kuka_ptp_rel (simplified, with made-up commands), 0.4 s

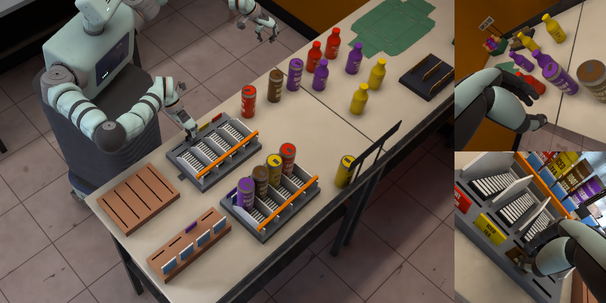R joints 103 45 -86 122 94 -113 154, 474 -53 49, 1 1 -100, 96 -26 1, 0, tips 13 34 104, 19 46 105, 3 45 104. L joints 120 88 -92 108 107 -100 110, 551 342 213, 0 0 -100, -83 -56 0, 23, tips 13 -22 104, 20 -57 105, 5 -57 105. Torso joints 177. Base. Camera 1129 -915 1511, -29 49 -82, 86 51 0

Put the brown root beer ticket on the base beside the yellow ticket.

R: PTP_REL {A1 -0.66, A2 -0.21, A3 -0.41, A4 0.05, A5 -0.95, A6 0.18, A7 0.25}
L: PTP_REL {A1 -0.01, A2 -0.07, A3 -0.01, A4 -0.07, A5 0.00, A6 0.00, A7 -0.01}
L: GRIP(22.7)
